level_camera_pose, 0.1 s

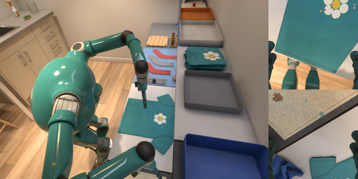R 7 778 243, 3 99 10, -75 -5 66, 126, tips 0 -75 146, 12 74 147, -12 74 147. L 3 706 625, 0 100 0, 15 0 -99, 126, tips 0 75 145, 12 -74 147, -12 -74 147. Base. Camera 877, -5 71 70, 100 7 0
R502694311503599510425495566126t500500500i500500500m500500500 L501676406500600500515500401126t500500500i500500500m500500500 B500500500

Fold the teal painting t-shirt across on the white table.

R504697315503599511417496555126
